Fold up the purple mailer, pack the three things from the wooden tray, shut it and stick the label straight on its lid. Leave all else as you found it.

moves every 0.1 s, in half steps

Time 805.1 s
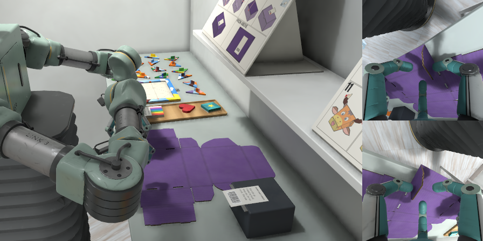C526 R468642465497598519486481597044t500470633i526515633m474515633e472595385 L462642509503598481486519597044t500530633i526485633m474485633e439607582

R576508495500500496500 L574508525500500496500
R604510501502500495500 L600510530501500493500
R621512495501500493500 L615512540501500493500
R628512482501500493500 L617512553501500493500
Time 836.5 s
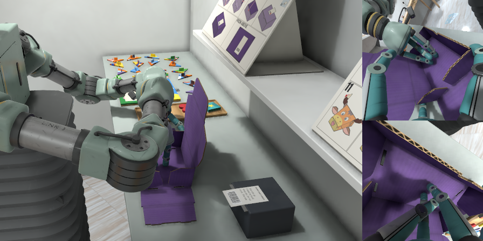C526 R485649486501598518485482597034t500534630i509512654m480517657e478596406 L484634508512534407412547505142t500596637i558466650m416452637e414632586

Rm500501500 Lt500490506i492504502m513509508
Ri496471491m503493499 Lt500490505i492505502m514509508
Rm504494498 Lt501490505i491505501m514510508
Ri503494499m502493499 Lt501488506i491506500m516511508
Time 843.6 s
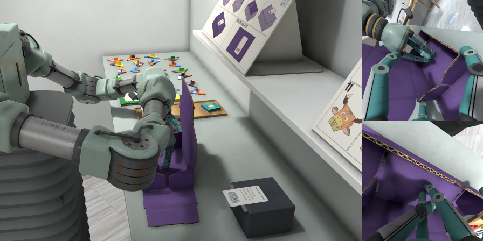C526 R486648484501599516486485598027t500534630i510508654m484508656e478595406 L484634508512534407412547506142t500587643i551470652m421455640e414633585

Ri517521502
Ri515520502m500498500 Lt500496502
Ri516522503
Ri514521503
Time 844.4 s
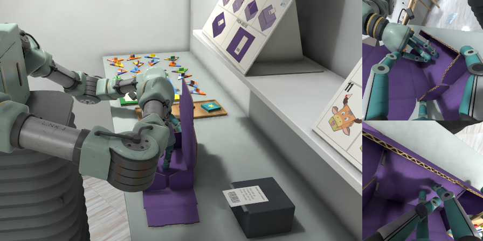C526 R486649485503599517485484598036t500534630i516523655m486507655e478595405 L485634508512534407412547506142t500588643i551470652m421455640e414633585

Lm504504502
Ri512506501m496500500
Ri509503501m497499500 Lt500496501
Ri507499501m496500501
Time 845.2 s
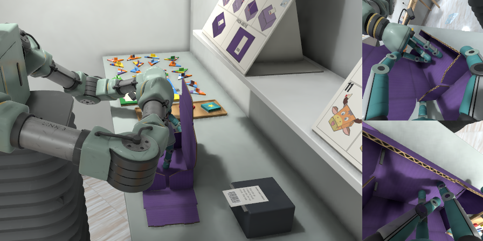C526 R486649485504598517485483598043t500534630i525531657m487506655e478595405 L485634508512534407412547506142t500587642i551470652m421455640e414633585

R503452485i498487501m494502501 Lm503503503
R506406486495498503500i498486500m495502501
R503378489i493487499m499501501 L495498496t500496502
R495390487i490493498m502501500 L490498494500498500500
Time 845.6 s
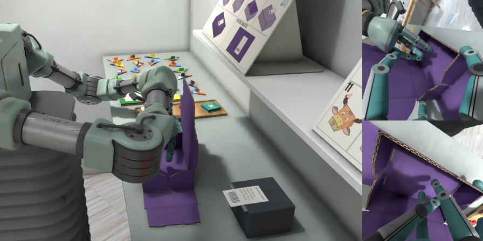C526 R487639483502599515485486598038t500534630i522516657m482508656e480588405 L485634508512534407412547506142t500587642i551470652m421454640e414633586

R492418471i490496498 L484498490500496500500m503505502
R491440444501500502500 L479498486m503505502
R492456410503498501500i497500499 L477498482500494500500
R493472376504498500500 L477498482
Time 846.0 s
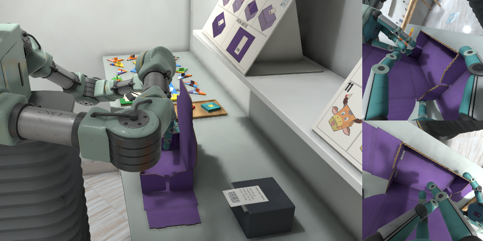C526 R486628477502599515485486598030t500534630i513512655m485508656e479581399 L483634506514534407412547504142t500586643i551470652m421454640e411634586

R493486351504496500500 L481498485m503505502
R496496338505496502500 Lt500498501
R495502336 Lm503506502
R496502343504496503500
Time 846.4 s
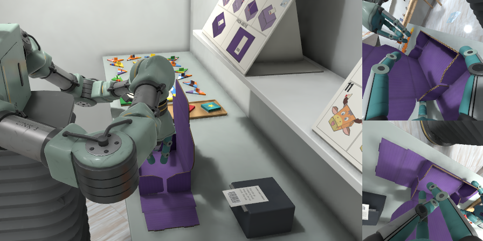C526 R486626454501598518483483597030t500534630i512512655m485508656e470580376 L481634505516534407412547502142t500587643i551470652m421455640e410635586

R496502360503498501500 Lt500498501
R496500390503498501500
R497500423 Lt500498500
Lt500498500
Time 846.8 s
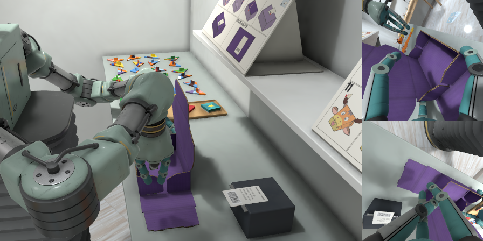C526 R486627435500598519482481596030t500534630i512512655m485508656e459580359 L481634505516534407412547503142t500587643i551470652m421456640e410635586

Lm502504502
hold
hold
Lt500497502
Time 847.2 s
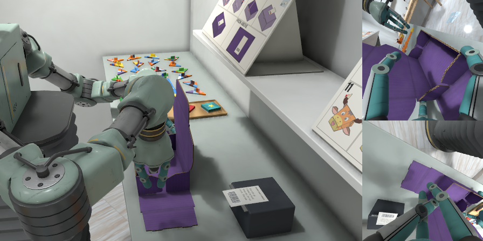C526 R486627432500598519482481597030t500534630i512512655m485508656e457580358 L481634505515534407412547503142t500588642i551470652m421456640e410635586

Lt500496502
L496498502
hold
L496498502
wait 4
Lm502504503
hold
hold
Lm503504502
hold
Lm504504502
hold
hold
Lm503504502
Lm503504501
Lt500496502
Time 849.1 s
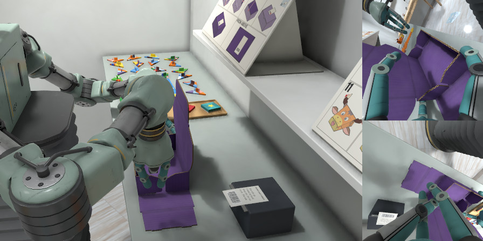C526 R486627432500598519482481597030t500534630i512512655m485508656e457580358 L480634505515534407412547503142t500587642i551470652m421455640e409635586

hold
hold
Rt500498502i502501501m499500500 Lm502504502
Rt500479515i513506502m488507502 Lt500497501
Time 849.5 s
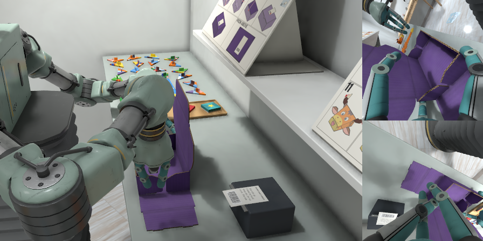C526 R486627432500598519482481597030t500534630i513512655m485508656e457580358 L480634505515534407412547503142t500587643i551470652m422455640e409635586

Rt500448525i532516500m469518500 Lm502505502
Rt500419521i543521496m459524496 L498498501
Rt500410505i541520493m461523493
Rt500435494i532516490m469519490
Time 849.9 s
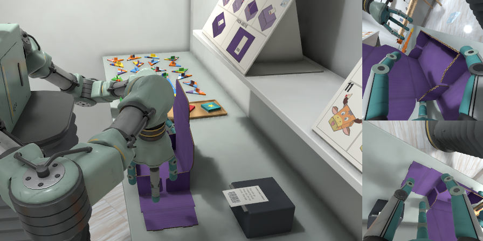C526 R486627432500598519482481597094t500455657i552531654m448530654e457580358 L480634505515534407412547503142t500587642i551470652m421455640e409635586

Rt500468492
Rt500485494i510505495
hold
hold
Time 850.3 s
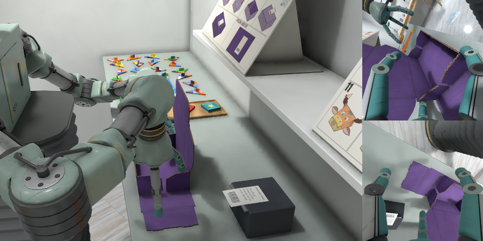C526 R486627432500598519482481597142t500419648i570541647m430541647e457580358 L480634505515534407412547503142t500587642i551470652m421455640e409635586

hold
R500500500t500502500i498499500m501499500 Lm502504503
R502504499t500511500i491495500m508495500
R506512499498500501500t500512500i489494500m510494500
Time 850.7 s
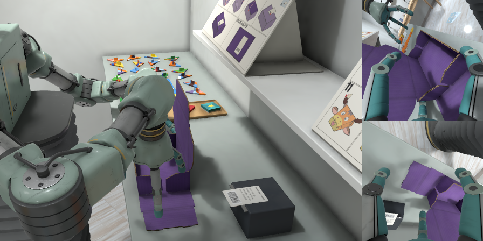C526 R486627432500598519482481597140t500422647i567539647m432539647e457580358 L480634505515534407412547503142t500587642i551470652m421455640e409635586

R510516497496500500500t500510500i490494500m509495500 Lm503505502
R513522498t500507500i490494500m509495500
R514524497496500500500t500506500i490494500m509495500
R513524500496500500500t500505500i490494500m509495500
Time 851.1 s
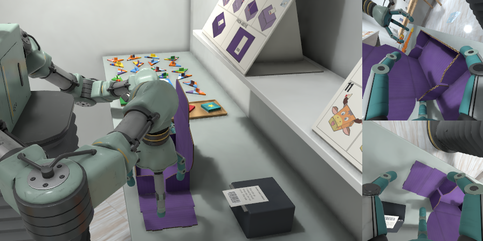C526 R488630432500598517482483597112t500434647i554531647m444532647e458581359 L480634505516534407412547502142t500587642i551470652m421455640e409635586

R515524499494500501500t500506500i490494500m509495500
R515524499t500507500i490494500m509495500
R514526497494500501500t500508499i490494499m509494499
R514526497t500508499i490494495m509494499 Lt500498501
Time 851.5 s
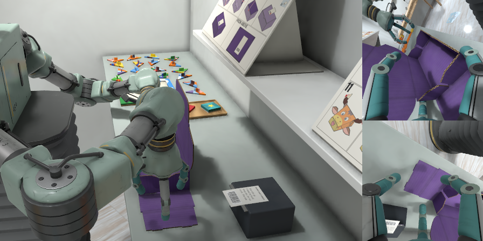C526 R490635431499599515482485597089t500442647i542524647m455526647e459583360 L480634505515534407412547503142t500587642i551470652m421455640e409635586

R514524497496500502500t500508499i489494491m510494495
R513524498496500502500t500509500i488493487m511494491
R513526498496500500500t500510499i491495490m512493487
R508528498496500500500t500512494i497498495m509495491
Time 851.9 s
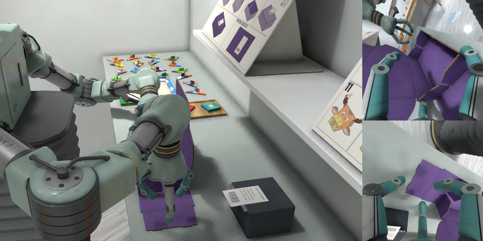C526 R493639431498599513482487598060t500453646i527516634m469518638e460584362 L480634505515534407412547503142t500588642i551470652m421455640e409635586

R504528500t500512490i499499499m504498495
R502528499t500512488m502499498
R500528500t500509496i496498499m503498498
R500530500t500505501i490494495m510494495
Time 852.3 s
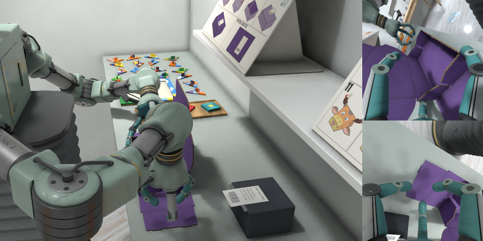C526 R494644431498599511482489598044t500469635i526515633m474515632e461586363 L480634505515534407412547503142t500588642i551470652m421455640e409635586

R498530501t500497503i500501500m500500501
R498528501t500500496i503502501m497502501
R498526501t500499496m495503502
R498522501t500502497
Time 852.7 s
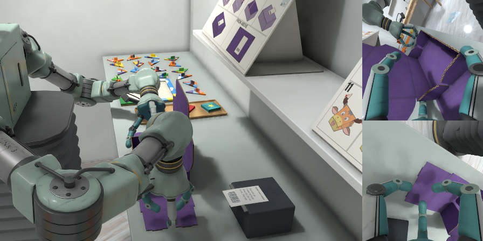C526 R494648431498599511482489598043t500469634i525514632m475514632e460589363 L480634505515534407412547503142t500588642i551470652m421455640e409635586

R497516499t500501498
R497508499t500501499
hold
hold
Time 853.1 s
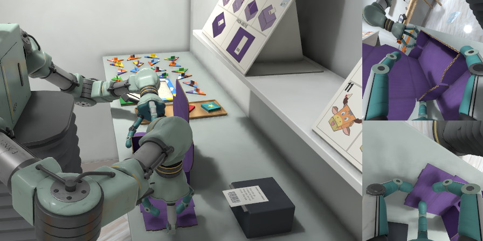C526 R494651431498599511482489598043t500470632i526515632m474515632e460590363 L480634505515534407412547503142t500588642i551470652m421455640e409635586

Lm502505501
hold
hold
Lt500498501
Lm502504502
hold
hold
Lm502504502
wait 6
Lm502504503
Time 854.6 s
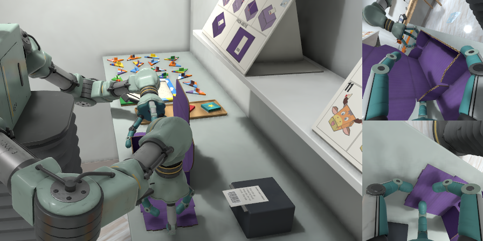C526 R494651431498599511482489598044t500470632i526515632m474515632e460590363 L480634505515534407412547503142t500588642i551470652m421455640e409635586

hold
hold
Lt500498500
R501502502
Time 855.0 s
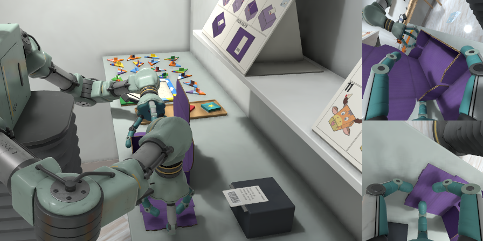C526 R494651431498599511482489598044t500470632i526515632m474515632e460590363 L480634505516534407412547502142t500588642i551470652m420455640e409635586

R502510504
R503516505500498500500 Lt500497501m503504502
R500516504
R498512510 Lt500496502
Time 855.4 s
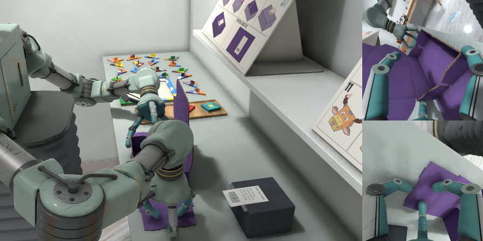C526 R494653432498599511481489598044t500470632i526515632m474515632e460591364 L480634505516534407412547502142t500588641i551470652m421455640e409635586

R495506516 Lm503505501
R494498519503500501500 Lt500495502
R494492514510500502500
R496484509520500503500 Lt500495502
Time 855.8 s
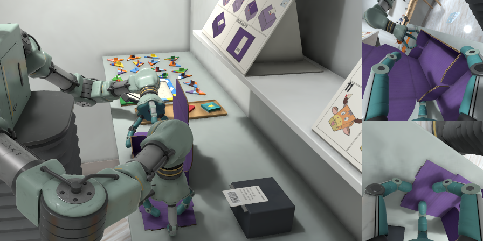C526 R494653434498599513482487597045t500468633i526515632m474515632e461592365 L480634505515534407412547503142t500588642i551470652m421455640e409635586

R497478504529500503500
R497472504534500505500 Lt500495502
R497468504536500504500t500504499 Lt500494503
R496466506535500502500
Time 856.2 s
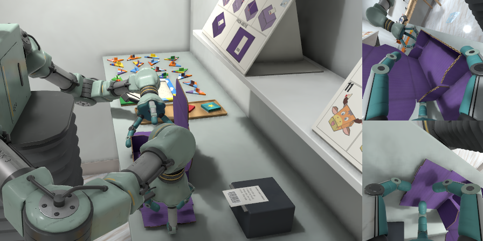C526 R494650434495596529482470594046t500467634i526515632m474515632e457594360 L480634505515535407412547503142t500587642i551470652m421455639e409635586

R497464511531500500500t500505498 Lt500494503m503504503
R497464515529498499500t500506498
R494464519526498498500t500507498e486500485
R494470519521498498500t500507498 Lm505505504
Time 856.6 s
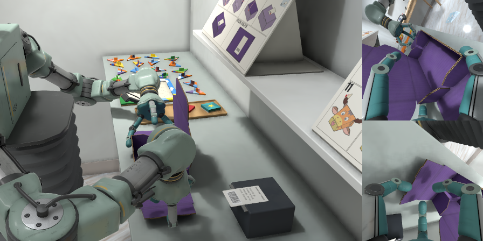C526 R493645436496590543482457589045t500468633i526515632m474515632e453595356 L480634506515535408412547503142t500587642i551470652m419455639e409635586

Lm506505504
R495488512t500507498
Lm507505504
hold
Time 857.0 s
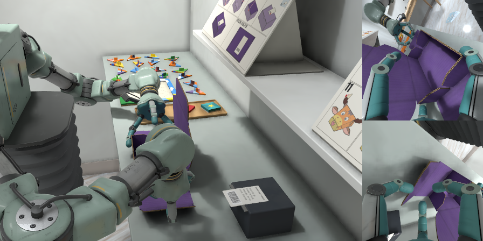C526 R493643437496589546481454587042t500472631i526515632m474515632e452594355 L480634506515535408412547503142t500587642i551470652m420455639e409635586

Rt500503500 Lm507505504
Rt500502501 Lm507505504
hold
R496500506t500501502 Lm507505504
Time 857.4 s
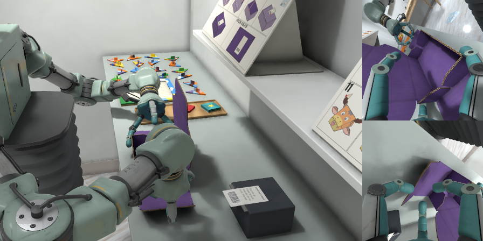C526 R493642437496589546481454587042t500472631i526515632m474515632e452594355 L480634506515535408412547503142t500587643i551470652m420455639e409635586

hold
Rt500500502
hold
Rt500500502 Lm507505505
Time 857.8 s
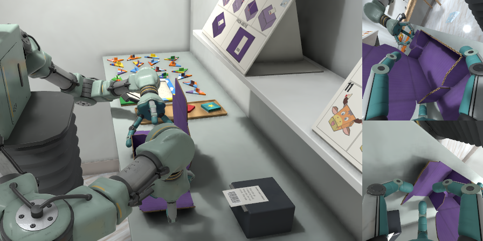C526 R493642437496589546481454587043t500470632i526515632m474515632e452594355 L480634506515535408412547503142t500587643i551470652m421455640e409635586

hold
hold
Lm508505504
Lt500495502
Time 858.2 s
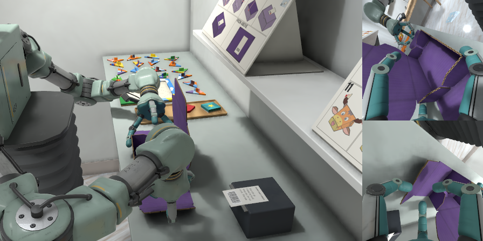C526 R493642437496589546481454587044t500469633i526515632m474515632e452594355 L480634506516535408412547503142t500587643i551470652m421456640e409635586

Rt500503501
hold
Lm506504503
Rt500504500
Lt500496502m506503503
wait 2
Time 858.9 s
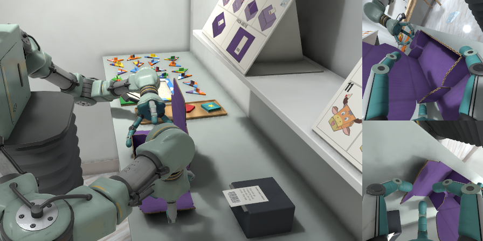C526 R493642437496589546481454587044t500469633i526515632m474515632e452594355 L480634506515535408411546503141t500586643i551470652m422455640e409635586

Rt500505499 Lm505503503
Lt500496502
R496500509503500501500
R494492514507500501500 Lm504504503
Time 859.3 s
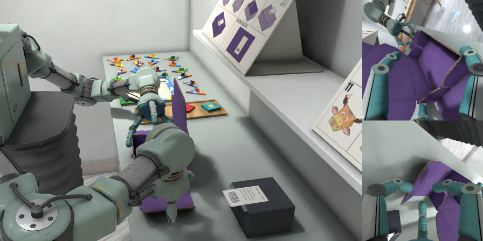C526 R493642437496589546481454587043t500470632i526515632m474515632e452594355 L480634506515535408411546503142t500587643i551470652m422455640e409635586

R494482523513498500500
R490474534520498499500
R490472541525498496500
R488474547528498497500 Lt500496501
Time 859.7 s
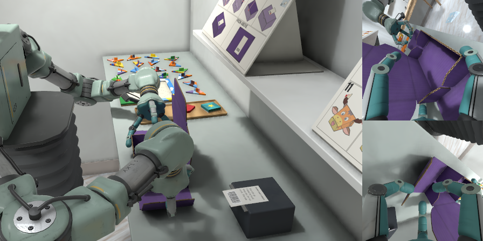C526 R493639441496585553481448583041t500474630i526515632m474515632e451595355 L480634506515535408412547503142t500587643i551470652m421455640e409635586

R488480547528498497500t500499502
R489492548517498498500t500497503
R489506548505500497500t500495504
R491526536491500496500t500494504
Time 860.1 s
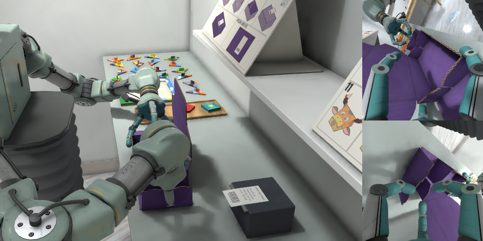C526 R491636448497579561479440577040t500476630i526515632m474515632e451597356 L480634506516535408412547503142t500586642i551470652m421455640e409635586

R496546513482502496500t500493505 Lt500496502
R500552496477502494500t500496502
R500554487472504494500
R498548487472502494500
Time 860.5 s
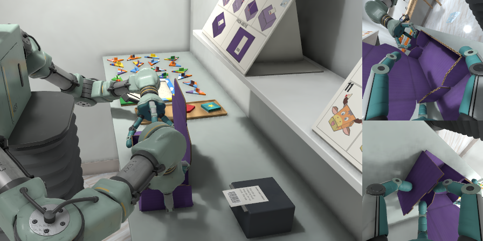C526 R491644449500585552479449583045t500468635i526515632m474515632e454599359 L480634505515534407412547503141t500586643i551470652m421455640e409635586

R498542492473504496500
R498522501479502497500t500501499
R496500506486502498500t500502498 Lm504503502
R497480511492500497500t500503498
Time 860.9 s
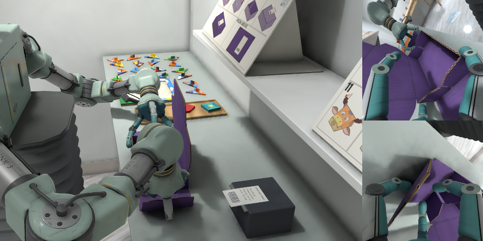C526 R491649448502591541479460589045t500467634i526515632m474515632e457598362 L480634505515534407412547503141t500586643i551470652m422455640e409635586

R494468514495500498500
R495460521495500498500t500503499
R493454526493500499500
R492454533490500498500t500504499 Lm503503502
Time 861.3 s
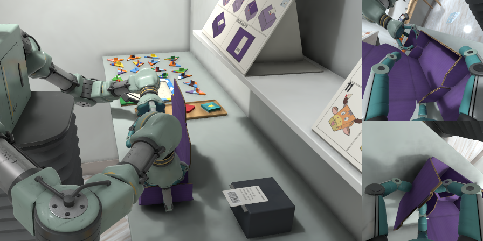C526 R491645450503593538479464591045t500468633i526515632m474515632e460596364 L480634505515534407412547503141t500586643i551470652m422455640e409635586

R490454541490502498500
R489458548489502497500
R486464556489502497500t500505498
R486472561490500498500t500505499
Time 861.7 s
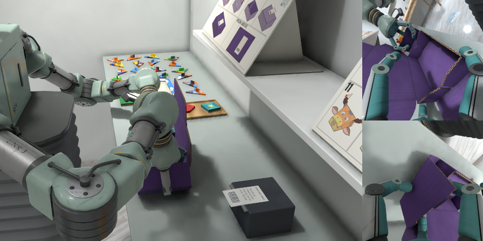C526 R490638456505595532479469593044t500469632i526515632m474515632e465591371 L480634505515535407412547503141t500586643i551470652m421455640e409635586

R485480564490500498500
R487490549
Rt500501502
R496506505501500502500t500500503
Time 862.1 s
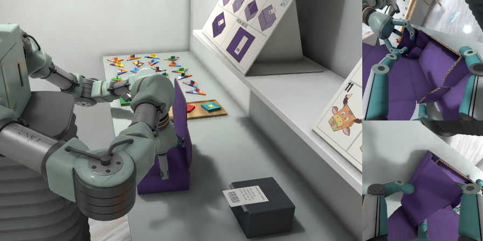C526 R489635464506596528479474594042t500473630i526515632m474515632e471589379 L480634506515534407412547503141t500586643i551470652m421455640e409635586

R499514480505500502500t500499503
R505524453511500503500t500498503
R509528430515498503500t500497503 Lm503504502
R514516412521494503500 Lt500497501
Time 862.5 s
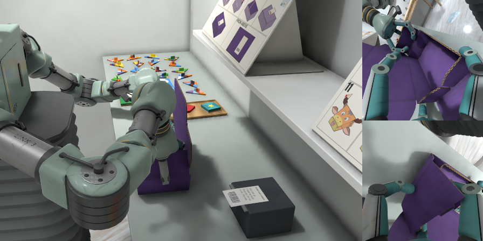C526 R489637459505595531479471593042t500473631i526515632m474515632e467591374 L480634505515534407412547503141t500586643i551470652m421455640e409635586

R515498407523490502500t500496503e429506404
R515464411526482498500
R514432421526474494500t500499499
R512424431527462486500t500500499
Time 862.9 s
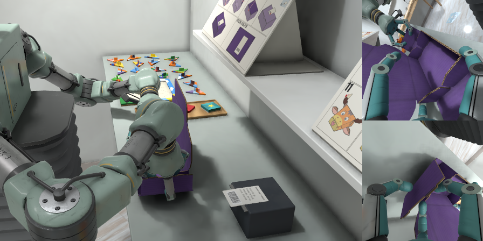C526 R492634446501590543472459587044t500469634i526515632m474515632e457591360 L480634505515534407412547503141t500586643i551470652m421455640e409635586

R513432433528452481500
R513458428529444474500
R515484423530438467500
R514512426531434459500
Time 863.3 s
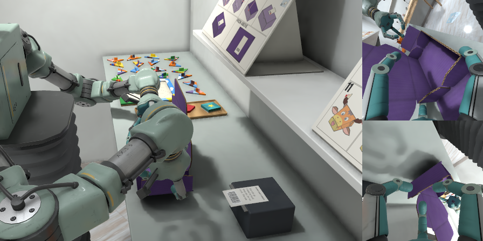C526 R494626435498583556446452569044t500470633i526515632m474515632e448588351 L480634505515534407412547502141t500586643i551470652m421455640e409635586

R511536434531432455500 Lm502503503
R508556453527434452500 Lt500497502
R506572472525438451500
R503572489519448459500
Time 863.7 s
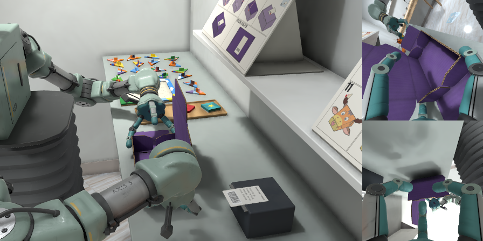C526 R496633427495574567416460537044t500470633i526515632m474515632e442592346 L480634505515534407412547503142t500586643i551470652m420455640e409635586

R501562497514460466500 Lm504504502
R499542503509474478500 Lt500497501
Lt500498501
hold
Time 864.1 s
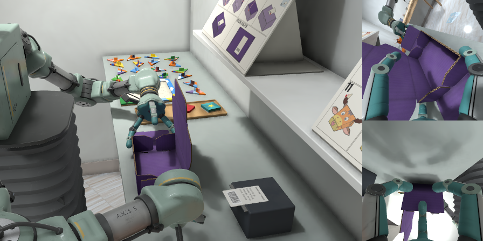C526 R496642427493570571406471519044t500470633i526515632m474515632e441596347 L480634505515534407412547503141t500586643i551470652m421455640e409635586

hold
Lt500498500
Lt500499500m503503501
hold
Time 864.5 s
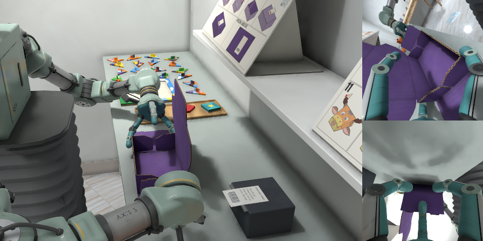C526 R496642427493570571406472518044t500470633i526515632m474515632e441596347 L480634505515534407412547502142t500587642i551470652m421455640e409635586

Lm503503501
hold
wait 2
Lm502502502
hold
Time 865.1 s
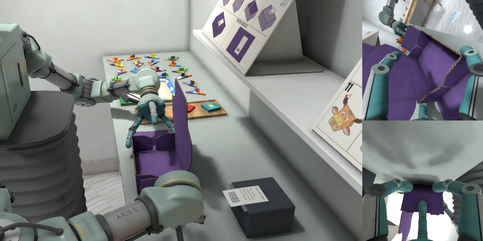C526 R496642427493570571406472518044t500470633i526515632m474515632e441596347 L480634505515534407412547503142t500587642i551470652m422456640e409635586

Lm502502502
Lm502503502
Lt500497501
hold
hold
Lm503503502
hold
Lt500497501
hold
Lm504503502
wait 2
Lt500497502m503504502
hold
